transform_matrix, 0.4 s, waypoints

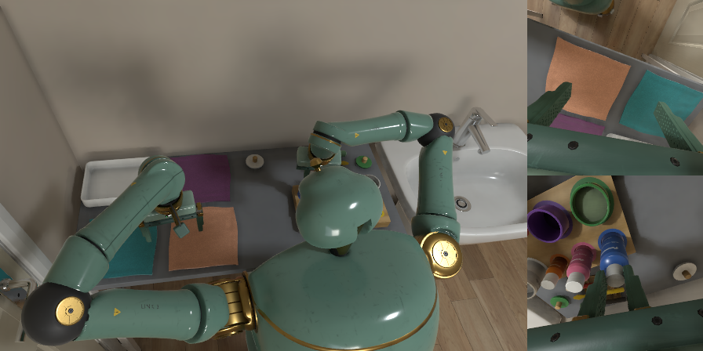R 477 -86 137, 21 -6 -98, 29 96 0, 23. L 360 313 181, 0 0 -100, 0 100 0, 110. Base. Camera -128 279 996, 58 -21 -79, -27 -96 6
right matrix: -0.933 0.291 0.213 0.477 0.285 0.957 -0.060 -0.086 -0.221 0.004 -0.975 0.137; gripper: 0.023
left matrix: -1.000 -0.002 0.000 0.360 -0.002 1.000 0.000 0.313 0.000 0.000 -1.000 0.181; gripper: 0.110
base: 0.000 0.000 0.000

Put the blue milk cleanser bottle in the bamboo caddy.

right matrix: -0.933 0.292 0.212 0.477 0.285 0.956 -0.061 -0.086 -0.221 0.004 -0.975 0.136; gripper: 0.040
left matrix: -1.000 -0.002 0.001 0.360 -0.002 1.000 0.000 0.313 -0.001 0.000 -1.000 0.181
